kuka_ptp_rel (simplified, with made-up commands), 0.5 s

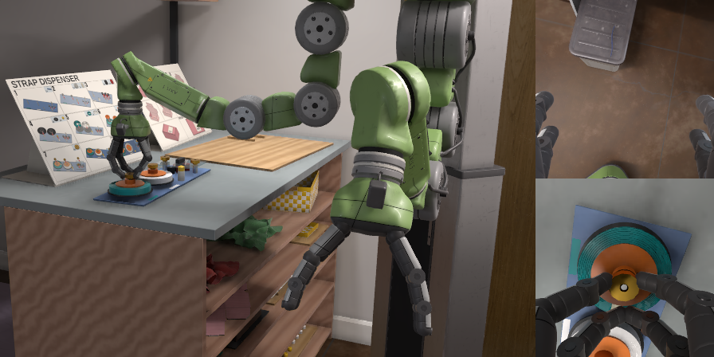R joints 35 1 63 51 117 152 109, 465 -461 64, 1 0 -100, 89 -46 1, 17, tips 19 -17 144, 18 17 145, -18 5 145, -18 -4 145. L joints 45 -10 62 79 130 134 -129, 426 542 132, 30 29 -91, 82 -57 8, 126, tips 18 74 147, 18 -74 147, -18 -74 147, -18 74 147. Torso joints 684. Base. Camera 793 1106 449, -40 -89 -24, -91 40 3

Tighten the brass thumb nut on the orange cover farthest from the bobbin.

R: PTP_REL {A1 0.02, A2 0.55, A3 0.41, A4 -1.54, A5 0.95, A6 -0.84, A7 -4.73}
R: GRIP(0.4)
R: SET_thumb({thumb_x 0.3, thumb_y -24.6, thumb_z 13.2})
R: SET_index({index_x 0.0, index_y 34.7, index_z 23.6})
R: SET_middle({middle_x 0.0, middle_y 34.1, middle_z 29.3})
R: SET_ring({ring_x 0.0, ring_y -34.1, ring_z 29.4})
